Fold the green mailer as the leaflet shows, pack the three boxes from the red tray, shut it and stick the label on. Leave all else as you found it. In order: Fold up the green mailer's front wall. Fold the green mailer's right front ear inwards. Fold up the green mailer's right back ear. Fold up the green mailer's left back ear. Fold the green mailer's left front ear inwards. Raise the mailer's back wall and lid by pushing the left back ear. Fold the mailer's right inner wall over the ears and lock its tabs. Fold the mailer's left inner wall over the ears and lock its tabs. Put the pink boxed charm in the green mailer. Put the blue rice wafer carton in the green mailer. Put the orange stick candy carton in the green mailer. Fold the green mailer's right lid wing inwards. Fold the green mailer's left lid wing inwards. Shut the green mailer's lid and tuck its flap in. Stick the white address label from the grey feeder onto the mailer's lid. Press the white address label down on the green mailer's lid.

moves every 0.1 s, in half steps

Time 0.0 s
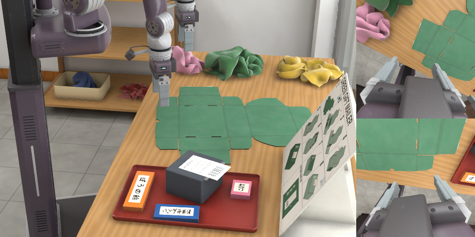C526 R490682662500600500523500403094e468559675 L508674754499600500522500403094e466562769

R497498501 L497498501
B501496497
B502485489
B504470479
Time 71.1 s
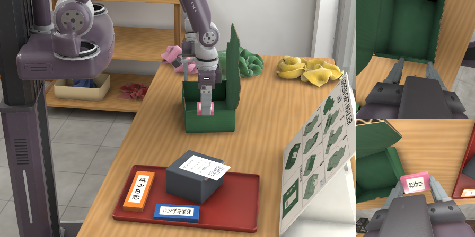C526 R523688661500600499500499400069e491570654 L517697731502590457400500496060e483585751

R493506620502492501500
R490510611502494501500
R489512595
R490510566
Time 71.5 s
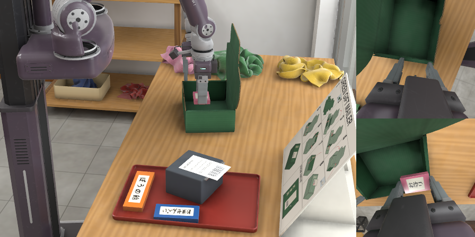C526 R521690683500600499504499400069e490572669 L517697731502590456400500496060e483585751

R494504536
R497502516
R499500508
R499500504
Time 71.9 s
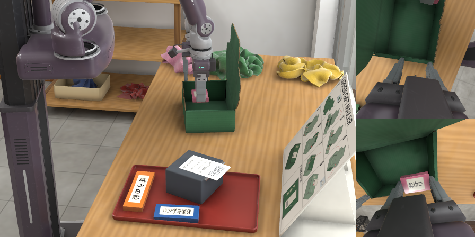C526 R520690686500600500504500400069e489573672 L517697731502590456400500496060e483585751

hold
hold
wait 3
R501500498
R501500496
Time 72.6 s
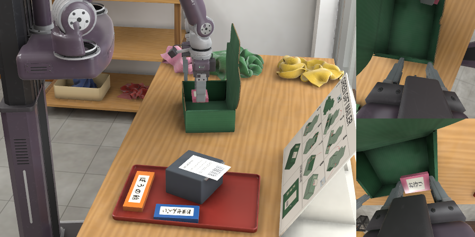C526 R520691686500600500504500400069e489573672 L517697731502590456400500496060e483585751

hold
R500500500
hold
R500506500498500499500
R496538499487500500500
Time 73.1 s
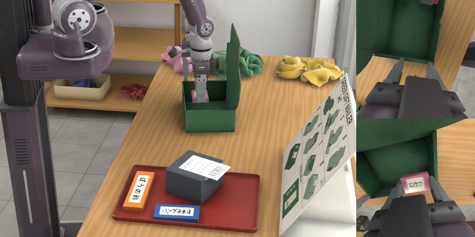C526 R520691686500600500504500400069e489573673 L517697731502590456400500496060e483585751

R494570498479498499500
R496586501485498499500
R498586499
R498560499
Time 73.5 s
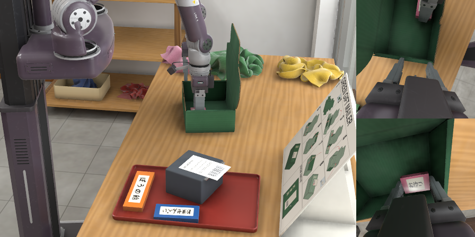C526 R520708686500599490505490401069e494588679 L517697731502590456400500496060e483585751

R498530499500500500504
R500512500
hold
hold
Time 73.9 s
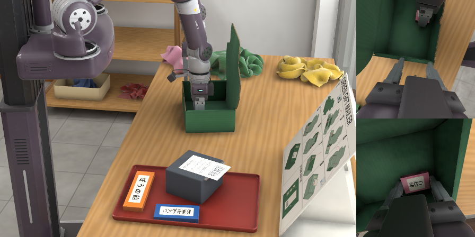C526 R519712686500599490505490401073e494592679 L517697731502590456400500496060e483585751

hold
R502450501
R503406499501500498497
R499400485
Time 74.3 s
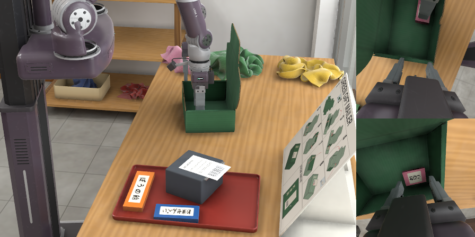C526 R520702686501599490505490401069e492583678 L517697731502590456400500496060e483585751

R496418463499502502497
R492448430501504503500
R487478402
R483492389502502501500
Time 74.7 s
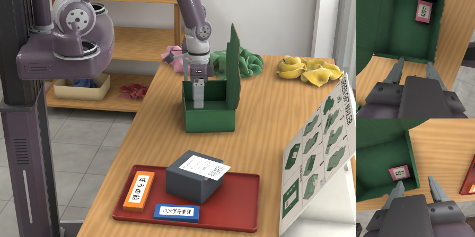C526 R518691672501600491503491400066e489571667 L517697731502590456400500496060e483585751

R482496386502504501500
R483496384502504501500
R481496383501504503500
R482496386501504503500
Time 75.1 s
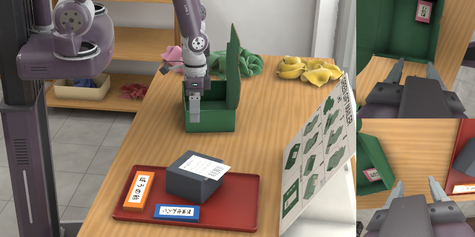C526 R515690645500600494500494400066e489568650 L517697731502590456400500496060e483585751

R483496384500504500500
R483496384500504500500
R483496384502504501500
R483496384
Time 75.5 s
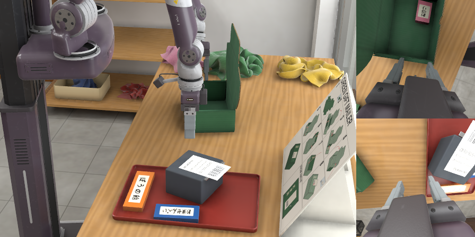C526 R512689623500600496498496400066e488567632 L517697731502590457400500496060e483585751

R483496384500504500500
R482496386500504500500
R482496386502504501500
R484494385
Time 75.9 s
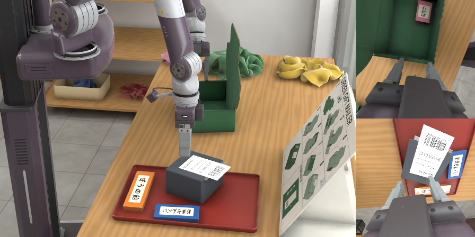C526 R508688595500600499495499400066e483568615 L518697731502590457400500496060e483585751

R484496385500504500500
R482498386502504501500
R481500388
R482506397499502502500
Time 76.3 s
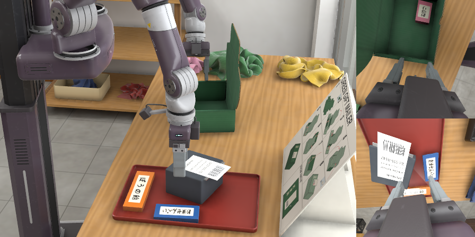C526 R505688574500600501494501400066e478573601 L518697731502590457400500496060e483585751

R486510411
R491510440
R494506468498500499500
R498500487
